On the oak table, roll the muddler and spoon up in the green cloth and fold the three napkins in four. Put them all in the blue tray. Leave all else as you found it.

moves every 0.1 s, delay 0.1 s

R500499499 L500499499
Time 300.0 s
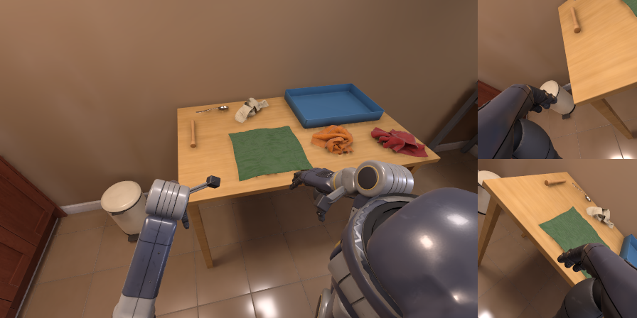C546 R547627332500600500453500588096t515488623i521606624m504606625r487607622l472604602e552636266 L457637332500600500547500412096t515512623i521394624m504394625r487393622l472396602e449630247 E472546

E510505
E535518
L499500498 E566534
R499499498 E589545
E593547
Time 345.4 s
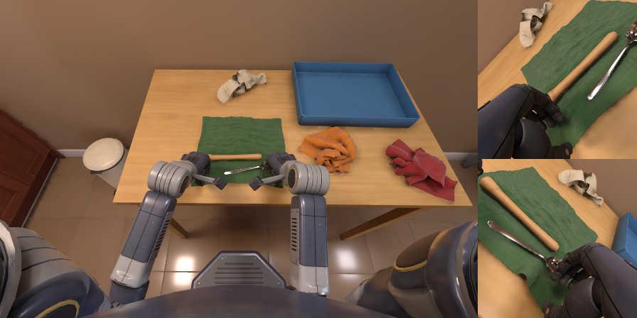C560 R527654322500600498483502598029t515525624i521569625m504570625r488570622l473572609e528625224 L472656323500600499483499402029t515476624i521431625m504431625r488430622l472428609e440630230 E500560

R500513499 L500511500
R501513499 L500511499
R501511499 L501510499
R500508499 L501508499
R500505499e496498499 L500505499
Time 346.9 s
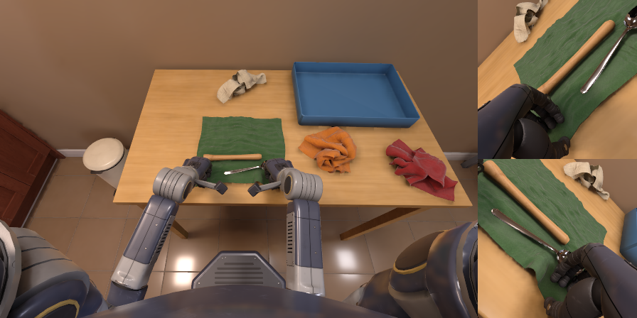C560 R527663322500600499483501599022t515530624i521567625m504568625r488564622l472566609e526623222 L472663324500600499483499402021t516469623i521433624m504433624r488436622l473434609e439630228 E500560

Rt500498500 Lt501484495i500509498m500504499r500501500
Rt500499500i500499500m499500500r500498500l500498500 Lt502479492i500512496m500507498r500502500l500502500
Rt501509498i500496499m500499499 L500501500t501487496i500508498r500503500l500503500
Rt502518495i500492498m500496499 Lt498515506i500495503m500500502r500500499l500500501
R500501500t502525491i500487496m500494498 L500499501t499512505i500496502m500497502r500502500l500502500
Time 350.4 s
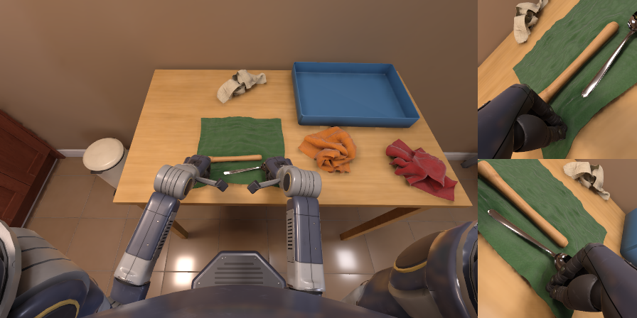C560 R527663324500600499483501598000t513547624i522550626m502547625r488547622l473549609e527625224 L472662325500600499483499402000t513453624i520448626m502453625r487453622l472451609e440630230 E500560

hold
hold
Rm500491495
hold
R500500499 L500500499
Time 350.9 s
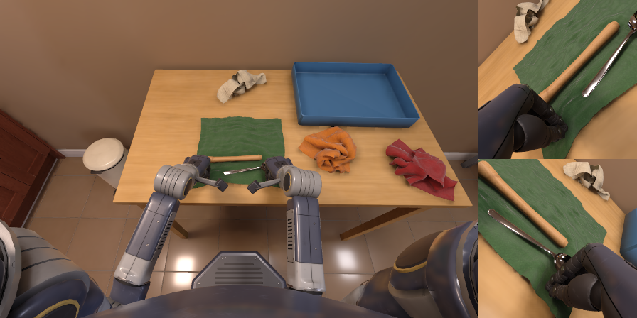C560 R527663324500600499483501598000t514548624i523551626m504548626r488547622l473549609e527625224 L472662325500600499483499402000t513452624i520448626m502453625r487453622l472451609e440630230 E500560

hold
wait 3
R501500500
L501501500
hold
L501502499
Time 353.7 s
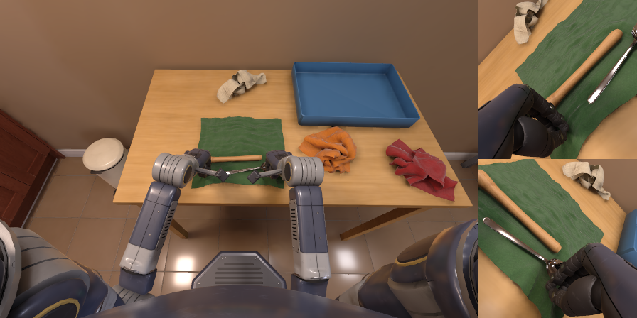C560 R527657325501600493483507598000t514545623i523552626m503550625r488551622l473553609e534628230 L472657326499600494483494402000t514457624i522448626m504449625r487449622l472447609e443632235 E500560

R502500498502503500500t500493500i501504500m499505501r500504500l500504500 L500500499502500500500t500505500i500497500m500496500r500495500l500495500
R503500498503504501500t500489501i500509501m499509501r500507500l499508500 L499500499503500500500t500510500i501489501m500491500r500491500l500491500
R504500498503504501500t500492501i499506500m501506500r500505500l500506500 L499500499503500499500t500507501i501494500m500494500r500494500l500494500
R504500498504504500500t500493501i499507500m501507500r500505500l500506500 L500501499503500499500t500510501i499491500m500491501r500491500l500493500
R504501498504504500500t501495501i499504500m501505500r500505500l500505500 L500502499504500499500t501505500i499496499m500495500r500495500l500495500
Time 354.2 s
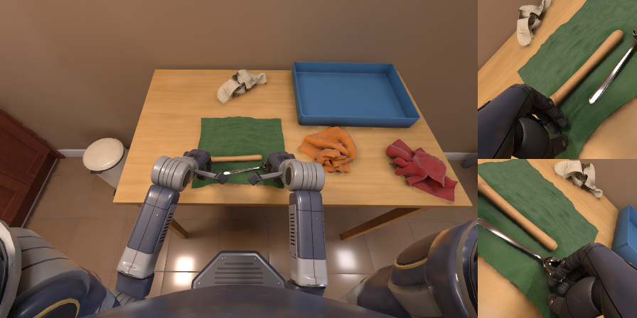C560 R528657325500600498489502599008t514535624i523559626m503558626r488557622l472560609e530626227 L472657327500600498483498402009t514465624i523441626m504442625r487442621l472439609e442631234 E500560

R504502498503504500500i499504500m501505500r500505500l500505500 L500502499504500500500t501507500i498493499m500492500r500492500l500493500
R504502498503504500500l500503500 L500501499503500500500m500495500l500495500
Rt500499500e504500495 Lr500497500
Re516505498
Rm500499500e520507500
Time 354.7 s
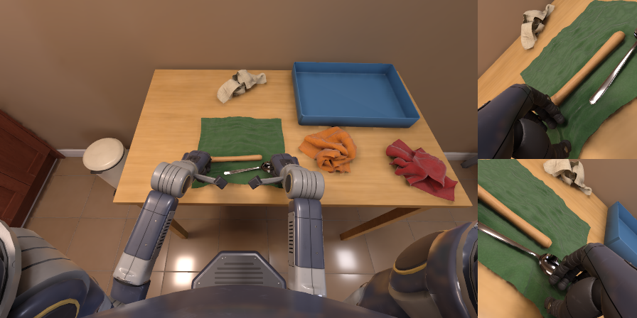C560 R530658325500600503495497600017t515531624i522563626m504563626r488563622l472565609e527624222 L472658327501600503483503402024t515473624i521434625m504434625r487433621l472432609e440630230 E500560

Re520507501
Rt500498500i499501499m500501499r500502500l500502500e519506501 Lt500502501i500498501m500498500r500498500l500497500
R501500499501501500500 L500501499501500500500
R502501498502502500500i500502500m500502500r500502500 L500502499502500500500t500503500i500497500m500497500r500497500l500497500
R501502498t501498500i500503500m500503500r500502500l500502500 L500502499
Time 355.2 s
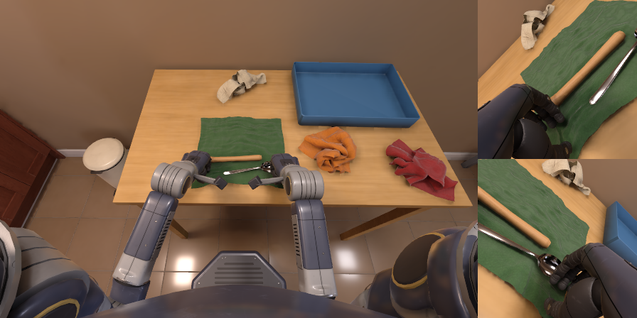C560 R530658325500600504496496600019t514529624i521564625m504564625r488565622l472567609e536627222 L472659327500600503483503402028t515475625i521431626m504432625r487432622l472429609e440630230 E500560

R500503499t501497500i500503500m500503500r500503500l500503500 L500502499
R501504500i500503500m500503500r500503500 L500504499t500502500i500499500m500498500r500498500l500498500
R501505501t500498500m500502500r500503500l500503500 L500505499i500498500r500498500
R501506501t500498500i500502500m500502500 L500506499
R500506501t500497500i500502500m500503500r500502500l500502500 L500506499t500502500m500498500r500498500l500498500
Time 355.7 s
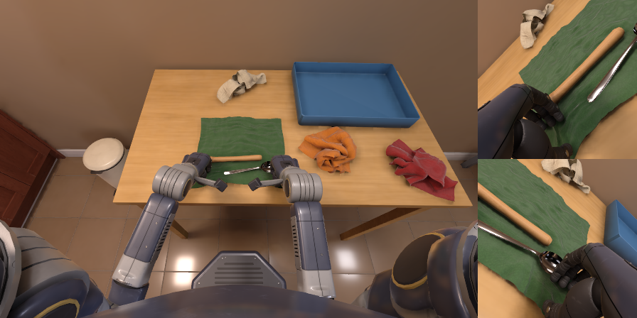C560 R530661325500600504496496600026t515526624i521568625m504568625r488568622l472570609e535626221 L472661327500600504483504402033t515477624i521429625m504429625r487429622l472427609e439630229 E500560

R500505500i500502500r500502500l500502500 L500505499m500499500
R500503500i500502500 L501503499
Lt501501500
L500502499
hold
Rt500498500
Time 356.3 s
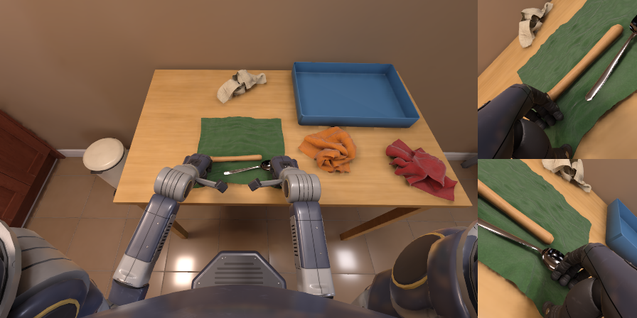C560 R530663326500600504496496600031t515524624i521570625m504570625r488571622l472573609e535626221 L472662327500600504483504402035t514478624i521428625m504428625r487427622l472425609e439630229 E500560

Rt500500501i500499500m500499500r500499500l500499500 Lt501500501i500501500m500502500r500502500l500502500
Rt500503500i500498500r500495500l500495500 L500502499501500499500t501497500i500502500r500507500l500506500
R500501500501500500500t500501500i500499500r500498500l500498500 Lt501500501i500501500r500502500l500501500
Rt500505499i500497500m500499500r500495500l500495500 L500502500501500500500t501496500i500502500m500501500r500505500l500505500
Rt500501500i500499500r500499500l500499500 Lt502489498i500505499m500503499r500503500
R500502500501500500500t500503500i500499500r500497500l500497500 Lt501499500i500501500m500501500r500502500l501503500
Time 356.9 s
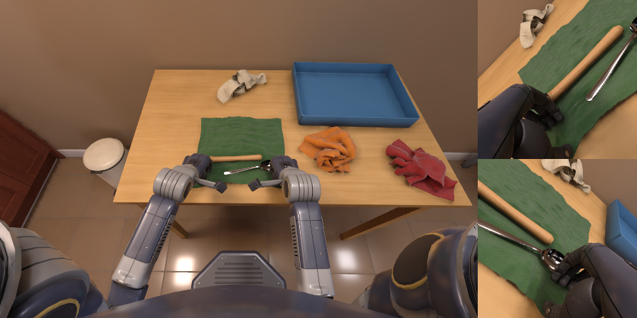C560 R530663326500600505496495600027t515527624i521568625m504569625r488566622l472568610e535626221 L472662327501600505483505402032t514477624i521430625m504430625r487432622l472430609e439630229 E500560

R500501500t501511498i500495499m500497500r500498500l500498500 L500502500501500500500t501492498i500504499m500503499r500503500l501503500
Rt500502500i500497500m500496500r500499500l500499500 L500501500t500502501i500499501m500501500r500501500l501500500
R500501500501500500500t501506499i500496500m500498500r500498500l500498500 L500502500501500500500t500499500i500501500r500502500l500502500
Rt499496501i500501500m500499500r500499500l501499500 L500501501t501492498i500504499m500502499r500502500l500502500
R500501500501500500500t500502500i500498500m500499500r500496500l501496500 L500502500501500500500t500498501i500505500m500504500l500503500
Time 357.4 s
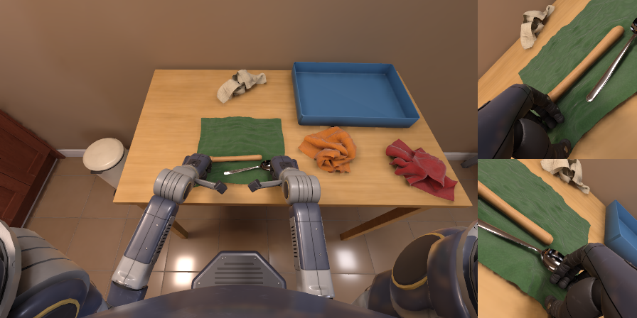C560 R530663326500600506496494600017t516533623i521564625m504566625r488564622l472566610e534626220 L472662328501600506482507402023t515471623i521433625m504432625r487435622l473433609e439630228 E500560

Rt501512497i500493498m500496499 Li500503500r500502500
Rt502523492i499488496m500493498 L500501500t499502502i500502501m500503501r500503500l500503500
R500500500501500500500t502523491i499487496m501493498r500498500l500498500 L500501500501500500500t500500501i500503500m500504500
Rm501494498r500497500l500497500 L500502500t500495498i500503499m500501499r500504500l500503500
Rt502509496m500496499 Lt501483494i500509497m500504498r500504500l500504500
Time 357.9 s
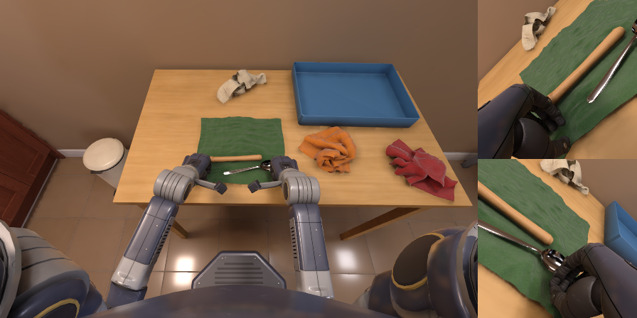C560 R530663326500600508496492600000t516548619i520557623m504559623r488560622l473562610e534625220 L472662328501600508482508402014t515467624i521439625m504438625r487439622l473437609e438630227 E500560

Rt502506498m500498500r500497500l500497500 Lt502477491i500512496m500506498
Rt499485506i501503502m499504503r500503500l500503500 Lt502481492
Lt502488495
Lt502493498i499508498r500502500l500501500
Rt500494501 Lt501500501i499505499m500501500l500502500
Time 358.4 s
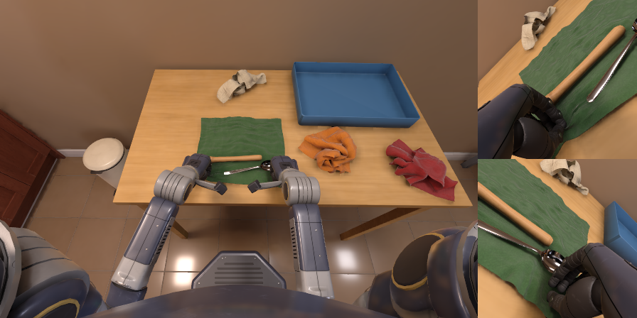C560 R530663326500600508496492600007t515538624i521559625m504560625r488560622l473562610e534625220 L472663328501600508482508402000t515450618i521444624m504443623r487443622l473441609e438629227 E500560

Rt500495501 Lt501502502i499504499r500502500l500503500
Lt501504502i500503499r500502500
Rt500496501 Lt501506503i500501500m500500501r500502500
Rt500496501 Lt501506503i500501500m500499501l500501500
Lt501507503i500499500
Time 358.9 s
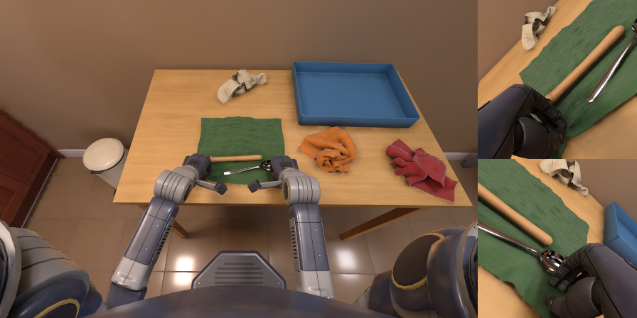C560 R530663326500600508496492600010t515535624i521560626m504561625r488561622l473563610e534625220 L472663328501600508482508402000t514455621i521444624m504443624r487446622l472444609e438629227 E500560

Rt500496501 Lr500501500l500501500
hold
Rt501496501 Lt500504502i500500501
Lt500502500i500501500
Rt501495501 Lt501494498i500506499m500503500
Lt502484493i500511496m500506498r500501500l500501500
Lt503479490i499513495m500507497
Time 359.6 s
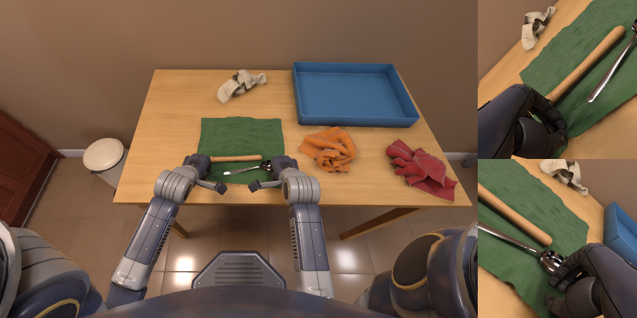C560 R530662326500600508496492600012t515533624i521560626m504561625r488561622l473563610e534625220 L472663328501600508482508402000t515456622i521446625m504444625r487447622l472445609e438629227 E500560

Rt500496500
Li499512495r500501500l500501500
Lm501505498
hold
Rt500498501
Rt499495501i500503500m500502500r500502500l500502500
R500500498 L500499499t503485493
R500498498500498500500t499493501i500505500m500504500r500504500l500504500 L500497500499500500500
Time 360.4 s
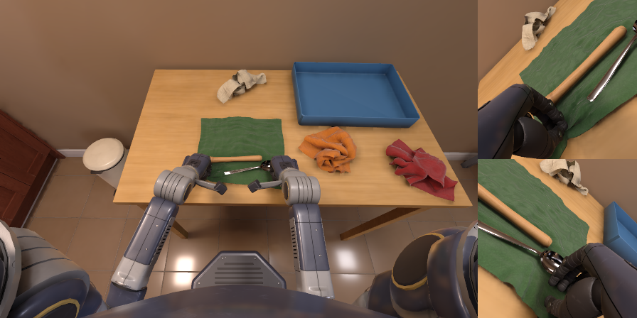C560 R530662326500600508496492600014t515532624i521561625m504562625r488562622l473564610e534625220 L472663328501600508483508402000t515451620i522446625m504446624r487449622l472447609e438629227 E500560

R500496498499497500500t500493501i500503500 L500495500l500501500
R501494498499497500500t500494500i500504500m500504500r500504500l500504500 L501493500499500500500t504486493i498513495m500505498r500501500
R500493497499496500500t500499500r500503500l500503500 L501492500499500500500
R500492497499496500500t500500499i500503500m500503500r500503500l500504500 L500493500499500500500m500506498
R501492497499497500500i500503500m500503500r500503500l500504500 L500493500499500500500t504485493i498513494r500501500l500501500
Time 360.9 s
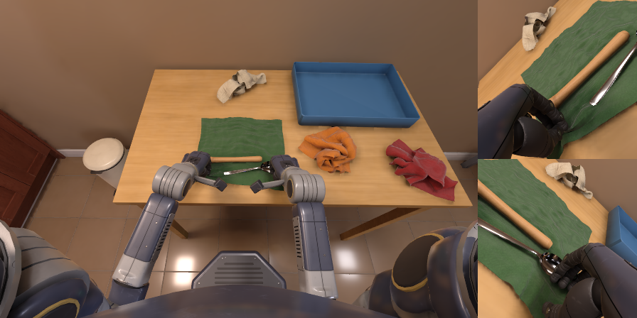C560 R530660325500600506490494599027t515524625i521566625m504566625r488567622l473569610e536626220 L472660328501600506483506402000t514449620i522446625m504446624r487449622l472448609e439630229 E500560

R500494497499497500500t500499500i500503500m500503500r500503500 L500493500499500501500
R500496498t500497500i500504500m500504500r500504500l500503500 L500495500499500501500t504484492i498514494
R500497499500499500500 L501497499499500500500
R500498499500499500500
Lm501506497
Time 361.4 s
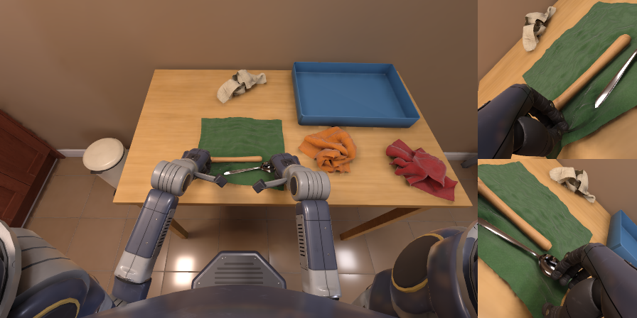C560 R530657325500600505486495599034t515522624i521571626m504571625r488572622l472574610e537627222 L472657328501600504483504402000t514449620i522447625m504446625r487450622l472448609e441631231 E500560

L500500499r500501500
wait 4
R501499498
hold
hold
hold
R500502499500501500500t500501500i500499500m500499500r500499500
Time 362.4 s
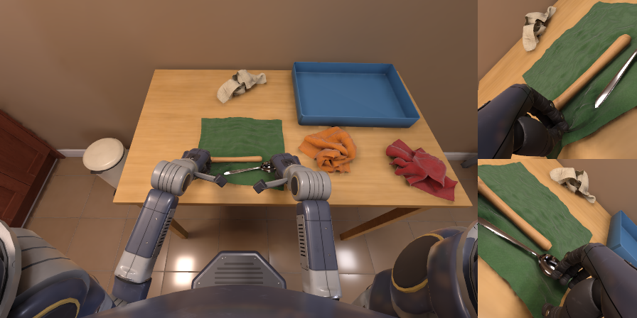C560 R530657324500600505486495599035t515522624i521572626m504572625r488572622l472574610e537627222 L472658329501600504483504402000t514449620i522447625m505446625r487451622l472448609e441631231 E500560

R499504499500503500500t500502500r500498500l500498500
R499504500500504500500t501506499i500497499m501498499
R499505501500505500500t500502500i500497500m500497500r500498500
R499506501500505500500t501506499i500497499l500499500
R500505500500504500500t501511497i500494499m500497499
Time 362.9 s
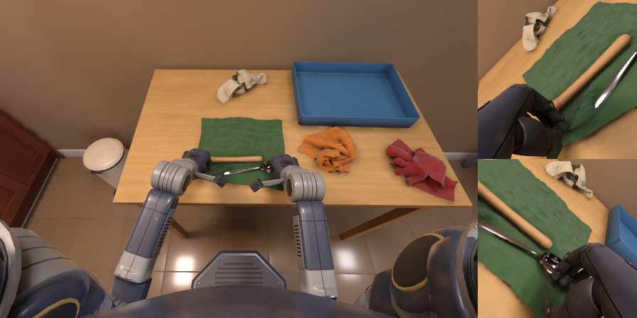C560 R530660325500600504493496600028t515526624i521569625m504569625r488570622l472572610e536626221 L472658329501600504483504402000t514449620i522447625m505446625r487451622l472448609e441631231 E500560

R500503500500503500500t500502500i500499500m500499500
R500502500t499494501i500504501m500502500r500501500l500501500
R500500501i500505501
R500500502t500492501i500505500m500504500r500503500l500503500
R500500502t500494500i500504500m500504500r500504500l500504500
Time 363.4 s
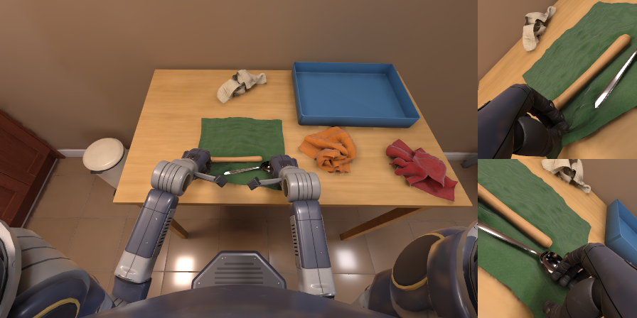C560 R530661326500600504496496600030t515525624i521570625m504570625r488570622l472572610e536627222 L472658329501600504483504402000t514449620i522447625m505446625r487451622l472448609e441631231 E500560

R500499502i500504500m500504500
R500499502t500494500i500506500m500505500r500505500l500505500
Rt500496500i500504500
R501500501t500495500i500505500m500505500r500505500l500505500
hold
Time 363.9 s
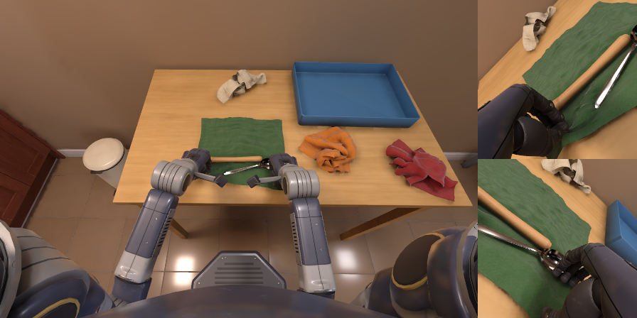C560 R530661327500600504496496600044t515517624i521576625m504576625r487577622l472579610e537627223 L472658328501600504483504402000t514449620i522447625m505446625r487451622l472448609e441631231 E500560

R500500500
R500501500
R500502499
R500503499
hold
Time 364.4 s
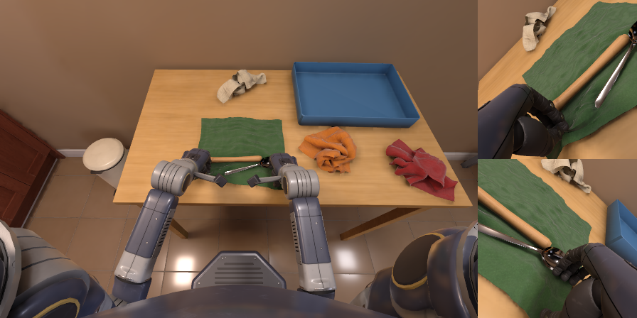C560 R530662328500600504496496600049t515515624i521578625m504579625r487579622l472581610e538628224 L472658328501600504483504402000t514449620i522447625m505446625r487451622l472448609e441631231 E500560

R500501499
hold
Ri499501500
R500501499
hold
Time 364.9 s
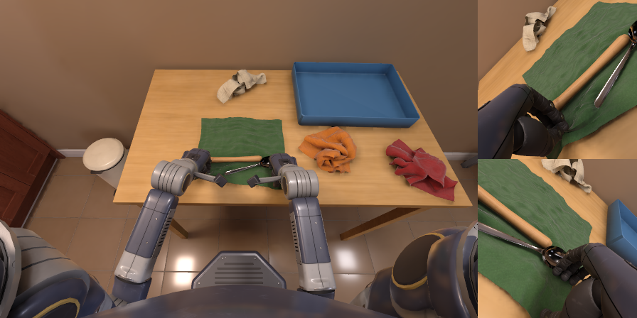C560 R530663328500600504496496600049t515515624i521579625m504579625r487579622l472581610e538628224 L472658329501600504483504402000t514449620i522447625m505446625r487451622l472448609e441631231 E500560

Rt501501500i500499500m500499500r500499500
Rt501505500i501498500r500494500l500495499
Rt501502500i501499500r500498500l500500499
Rt501506500i500498500m500499500r500495500l500495500
Rt500501500i500499500m500498500r500499500l500499500
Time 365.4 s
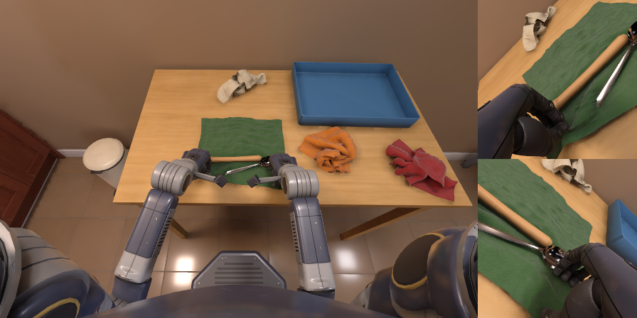C560 R530663328500600504496496600046t515516624i521578625m504578625r487576622l472579609e538628224 L472658329501600504483504402000t514449620i522447625m505446625r487451622l472448609e441631231 E500560

R500501500501500500500t500503500i500498500m500499500r500497500l500496500
Rt501512498i500494499m500496499r500498500l500497500
Rt500500501i500499500m500499500l500498500
R500501499501500500500t501507500i500496500m500497500r500498500l500497500
Rt500498501i500500501m500500501r500499500l500499500
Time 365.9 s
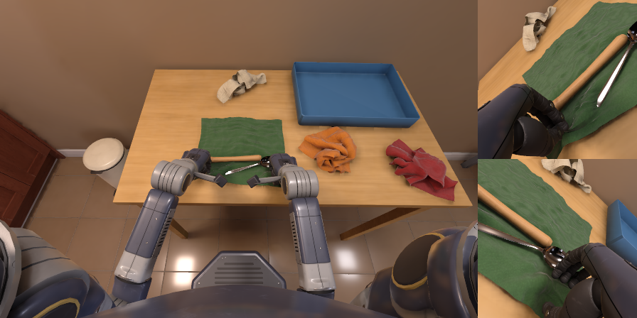C560 R530663328500600505496495600036t515523624i521574625m504575625r488573622l472574609e538628224 L472658329501600504483504402000t514449620i522447625m505446625r487451622l472448609e441631231 E500560

Rt500502500i500499500m500499500r500498500l500498500
R500501499501500500500t501511498i500495499m500497499r500497500l501497500
Rt502521494i500489497m500493498
Rt502526492i500486497m500492498r500498500
R500500500501500500500t502519493i499488498m500493499r500497500l500497500
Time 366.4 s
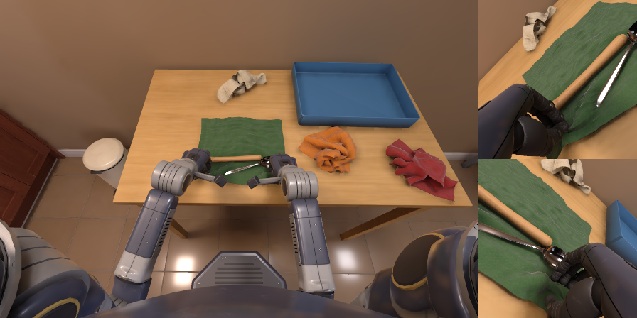C560 R530663328500600505496495600015t516537621i521565623m504570624r488569622l473571609e537627223 L472658329501600504483504402000t514449620i522447625m505446625r487451622l472448609e441631231 E500560

Rm501494500r500496500l500496500
R501499499501500500500t498481507i500507503m500502502r500497500l500499500
Rt498482507i501506502r500496500l500496500
Rt498484506i501504502m500500501r500498500l500498500
R500500499501500500500t499497501m500499500
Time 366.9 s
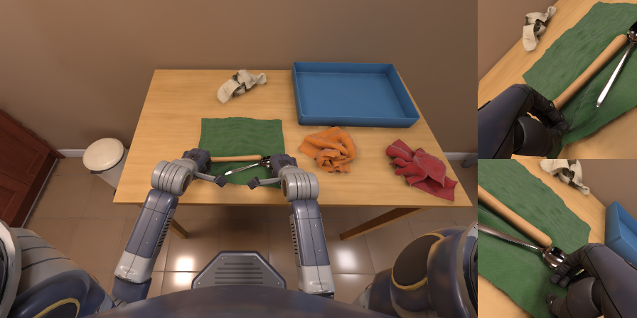C560 R530663328500600507496493600017t516534623i521564625m504568625r488564622l473567609e537627222 L472657328501600504483504402000t514449620i522447625m505446625r487451622l472448609e441631231 E500560

R500500499t500498501m500499500r500499500l500499500
Rt500500501r500497500l500497500
Rt501508498i500495498m500498499
Rt500500501i500496500m500496500
R500501500501500500500
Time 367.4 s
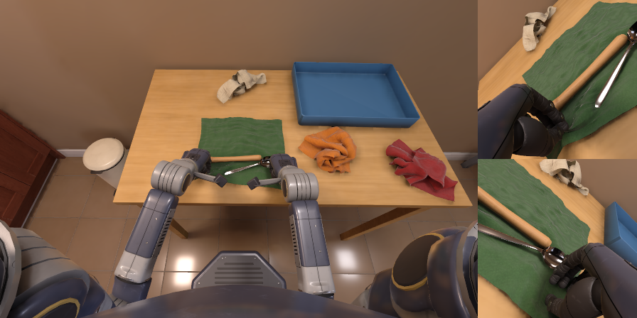C560 R530663328500600507496493600012t516536623i521561624m504565625r488561622l472563609e537627222 L472658329501600504483504402000t514449620i522447625m505446625r487451622l472448609e441631231 E500560

Ri500500501m500497501
Rt500502500i500499500m500499500r500497500l500497500
Rt499498500i499500500m500498500r500500499l500499500
Rt499497501i499500500l500501500
Rt499495501i500502500m500500501r500503500l500503500
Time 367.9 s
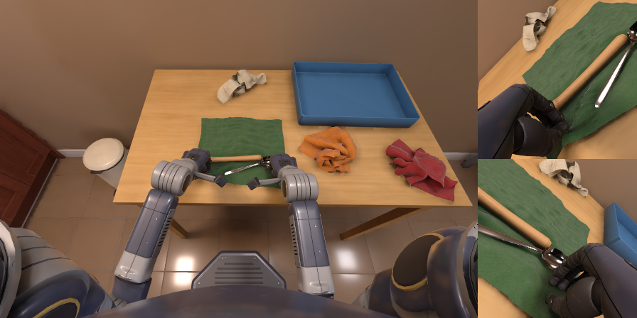C560 R530663328500600508496492600009t515536624i521560625m504561625r488559621l472561609e536627222 L472658329501600504483504402000t514449620i522447625m505446625r487451622l472448609e441631231 E500560

R500497498500499500500t499494501m500501500
R500492497499497500500t499493501i501502500m500502500r500503500l500502500
R500488496499495500500t500496500
R500486496499494500500i500502500m500502500r500502500l500503500
R500489497499494500500i500502500m500502500r500502500
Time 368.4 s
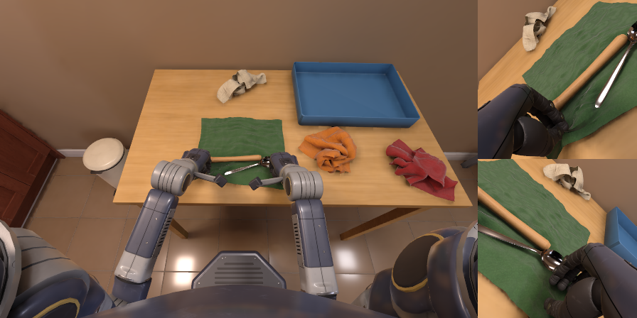C560 R530659327500600507491493599018t515529625i521562625m504563625r488563621l472565609e537627222 L472658328501600504483504402000t514449620i522447625m505446625r487451622l472448609e441631231 E500560

R499494497499493500500t500499500i500503500m500503500r500502500l500503500
R499498497499492500500t500498500i500503500m500503500r500503500l500503500
R499499497499491500500
R498499497499490500500t500496500i500504500m500504500r500504500l500504500
R498500497499489500500t500498500i500502500m500502500r500502500l500502500
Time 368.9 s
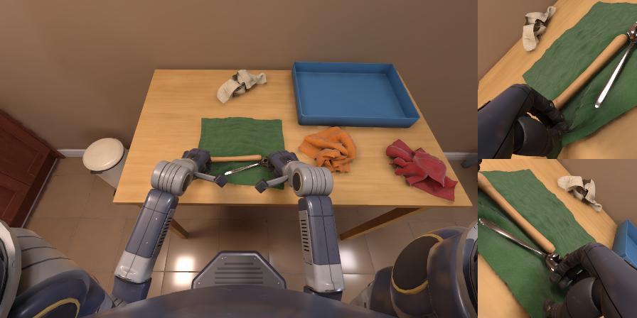C560 R529657326499600505476495597023t515528624i521566625m504566625r488567621l472569609e540628225 L472658328501600504483504402000t514449620i522447625m505446625r487451622l472448609e441631231 E500560

R498500497500488500500t500495500i500505500m500505500r500505500l500505500
R498500497500488500500t500498500i500502500m500502500r500502500l500502500
R497500497499487500500t501493500i500507500m500506500r500507500l500506500
R497500497499486500500t501498500i500502500m500502500r500502500l500501500
R496499498500486500500t500492500i500508500m500507500r500507500l500507500
